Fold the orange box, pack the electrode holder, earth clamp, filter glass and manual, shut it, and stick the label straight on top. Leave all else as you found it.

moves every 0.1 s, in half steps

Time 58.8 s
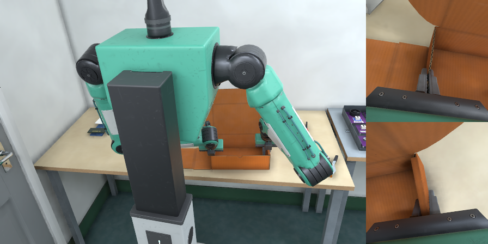C530 R575733555504595529599500487010e586669448 L512729560507582557599500489003e415681528

R496520501503502499490 L501500503500500500510
R496504501 L502498501500502500500
R496500501 L499478496
L496452488
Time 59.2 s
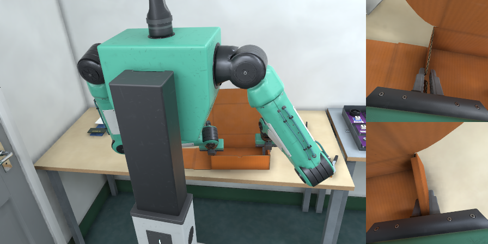C530 R575733555504596529599500487009e586669447 L513728560507582557599500488013e415681528

R496498501 L493424483
L494412481e503494510
L497422484
R501500498502500501500 L495444490500502500500
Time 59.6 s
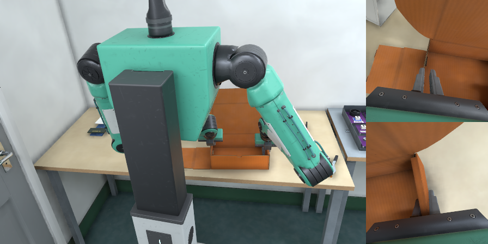C530 R575733555504595530599500487009e586669447 L512711556508582557599500487013e415680529

R511500498 L486470497489504494500
R525500496 L475486506477506486500
R544500494 L461494510464508475500
R559498493 L451496513454512467500
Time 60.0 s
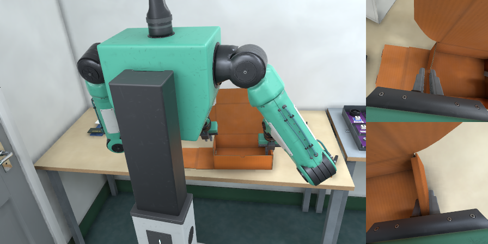C530 R580733555504595530599501486009e588667447 L507707557518588543598488484013e406679530

R575498490 L444504515448514466500
R580500489 L440514515448514466500e385468514
R578500488501500503500 L442524516454512467500
R571498490504500508500 L446532516459510471500
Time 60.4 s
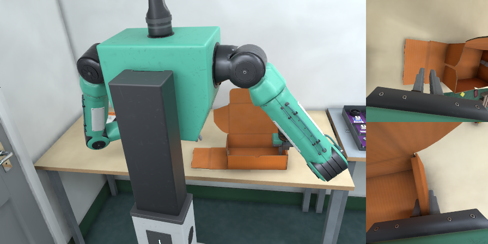C530 R596733553503595530599501487009e596661445 L496709561543590508590459485013e383674532

R556498491504500512500 L461536510471506480500
R538498494503500516500 L475538504483504488500
R520498498504500514500 L488540498491502495500
R504498499502500511500 L494540498
